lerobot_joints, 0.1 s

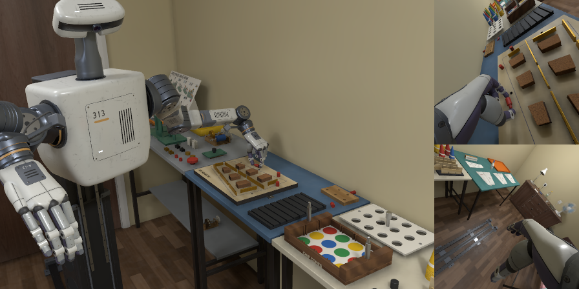R joints 35 80 -6 126 -103 89 -143, 444 -368 369, 0 0 -100, 100 0 0, 96, tips 15 -12 123, 21 106 124, 4 106 125, -13 107 122, -28 104 102. L joints -47 40 72 58 94 -79 -86, 61 742 33, 0 0 -100, -99 10 0, 17, tips 15 -25 124, 15 -69 125, 6 -44 66, -10 -42 59, -21 -41 53. Torso joints 728. Base. Camera 1075 -665 751, -62 71 -34, 76 65 -5
{"right_j1.pos": 34.7, "right_j2.pos": 80.3, "right_j3.pos": -6.3, "right_j4.pos": 126.4, "right_j5.pos": -102.9, "right_j6.pos": 88.9, "right_j7.pos": -143.1, "right_grip.pos": 100, "right_thumb_x.pos": 14.9, "right_thumb_y.pos": -12.0, "right_thumb_z.pos": 123.1, "right_index_x.pos": 21.1, "right_index_y.pos": 105.6, "right_index_z.pos": 124.2, "right_middle_x.pos": 3.9, "right_middle_y.pos": 106.3, "right_middle_z.pos": 125.3, "right_ring_x.pos": -12.5, "right_ring_y.pos": 106.7, "right_ring_z.pos": 121.6, "right_little_x.pos": -28.1, "right_little_y.pos": 104.4, "right_little_z.pos": 102.2, "left_j1.pos": -47.3, "left_j2.pos": 40.2, "left_j3.pos": 71.9, "left_j4.pos": 57.8, "left_j5.pos": 94.3, "left_j6.pos": -79.1, "left_j7.pos": -86.4, "left_grip.pos": 18, "left_thumb_x.pos": 14.9, "left_thumb_y.pos": -24.8, "left_thumb_z.pos": 124.1, "left_index_x.pos": 15.2, "left_index_y.pos": -69.2, "left_index_z.pos": 125.1, "left_middle_x.pos": 6.3, "left_middle_y.pos": -44.3, "left_middle_z.pos": 66.4, "left_ring_x.pos": -9.8, "left_ring_y.pos": -41.6, "left_ring_z.pos": 59.3, "left_little_x.pos": -21.5, "left_little_y.pos": -40.6, "left_little_z.pos": 53.4, "t1.pos": 728.1, "forward.pos": 0.0, "left.pos": 0.0, "turn_left.pos": 0.0}

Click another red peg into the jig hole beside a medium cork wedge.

{"right_j1.pos": 34.9, "right_j2.pos": 80.2, "right_j3.pos": -6.4, "right_j4.pos": 126.4, "right_j5.pos": -102.9, "right_j6.pos": 89.0, "right_j7.pos": -143.1, "right_grip.pos": 100, "right_thumb_x.pos": 14.9, "right_thumb_y.pos": -12.0, "right_thumb_z.pos": 123.1, "right_index_x.pos": 21.1, "right_index_y.pos": 105.6, "right_index_z.pos": 124.3, "right_middle_x.pos": 3.9, "right_middle_y.pos": 106.3, "right_middle_z.pos": 125.3, "right_ring_x.pos": -12.6, "right_ring_y.pos": 106.7, "right_ring_z.pos": 121.6, "right_little_x.pos": -28.1, "right_little_y.pos": 104.3, "right_little_z.pos": 102.2, "left_j1.pos": -47.2, "left_j2.pos": 40.2, "left_j3.pos": 71.8, "left_j4.pos": 57.8, "left_j5.pos": 94.3, "left_j6.pos": -79.0, "left_j7.pos": -86.4, "left_grip.pos": 19, "left_thumb_x.pos": 15.1, "left_thumb_y.pos": -24.4, "left_thumb_z.pos": 124.2, "left_index_x.pos": 15.0, "left_index_y.pos": -70.7, "left_index_z.pos": 125.3, "left_middle_x.pos": 6.3, "left_middle_y.pos": -44.4, "left_middle_z.pos": 66.4, "left_ring_x.pos": -9.9, "left_ring_y.pos": -41.0, "left_ring_z.pos": 59.8, "left_little_x.pos": -21.2, "left_little_y.pos": -40.6, "left_little_z.pos": 53.3, "t1.pos": 728.1, "forward.pos": 0.0, "left.pos": 0.0, "turn_left.pos": 0.0}
